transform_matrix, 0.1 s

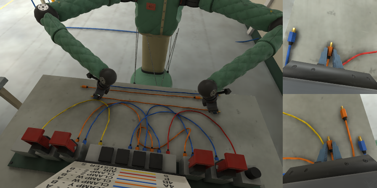R 769 -292 20, 2 -51 -86, -100 -2 -1, 17. L 759 408 15, 0 50 -87, 100 0 0, 17. Base. Camera 1254 53 764, -59 -8 -81, -15 99 1
right matrix: 0.014 -1.000 0.020 0.769 -0.862 -0.022 -0.507 -0.292 0.507 -0.010 -0.862 0.020; gripper: 0.017
left matrix: -0.002 1.000 -0.001 0.759 0.866 0.002 0.500 0.408 0.500 0.000 -0.866 0.015; gripper: 0.017
base: 0.000 0.000 0.000

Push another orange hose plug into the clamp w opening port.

right matrix: 0.019 -1.000 0.012 0.768 -0.863 -0.022 -0.504 -0.291 0.505 -0.001 -0.863 0.019; gripper: 0.000
left matrix: -0.002 1.000 0.000 0.760 0.866 0.002 0.500 0.408 0.500 0.001 -0.866 0.019; gripper: 0.000
